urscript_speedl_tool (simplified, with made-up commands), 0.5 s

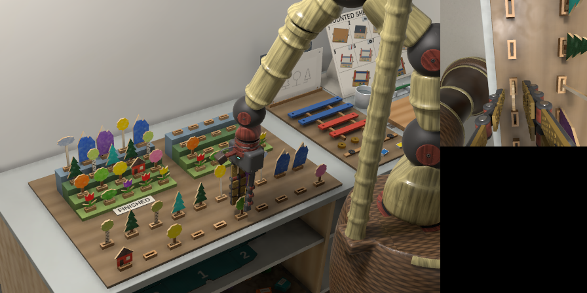R 104 1086 1404, 0 100 0, -58 0 82, 30. Base. Camera 1155, 2 55 84, 100 -4 0

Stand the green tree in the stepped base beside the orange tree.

speedl(in_tool([0.000, 0.000, 0.000, 0.00, 0.00, 0.00]), a=5)
rq_move(255)
set_base([0.000, 0.000, 0.000])
